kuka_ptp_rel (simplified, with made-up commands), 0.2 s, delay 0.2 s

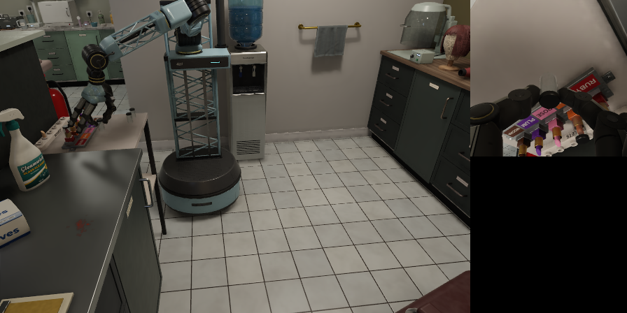R joints -11 68 -66 87 -126 -62 164, 704 -390 956, -11 -18 -98, 70 -71 5, 19, tips 0 -22 175, 30 110 168, 0 21 177, -30 111 168. Torso joints 562. Base. Camera 2019 53 1486, -86 9 -50, 12 99 -2

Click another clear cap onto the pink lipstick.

PTP_REL {A1 2.63, A2 -0.78, A3 -0.77, A4 0.18, A5 -0.28, A6 -0.35, A7 -3.14}
GRIP(4.7)
SET_thumb({thumb_x 0.0, thumb_y -1.0, thumb_z 0.0})
SET_index({index_x 0.0, index_y -3.3, index_z 2.0})
SET_ring({ring_x 0.0, ring_y -3.7, ring_z 2.0})
